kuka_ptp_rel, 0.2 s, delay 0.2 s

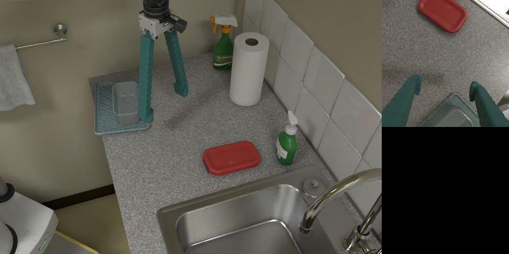R joints -49 10 90 0 80 64, 510 516 124, 1 0 -100, -26 -96 0, 128. Torso joints 175. Camera 979 -234 955, -31 61 -73, 90 45 0

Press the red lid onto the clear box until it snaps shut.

PTP_REL {A1 2.18, A2 1.66, A3 -1.66, A4 0.12, A5 -0.19, A6 -10.31}
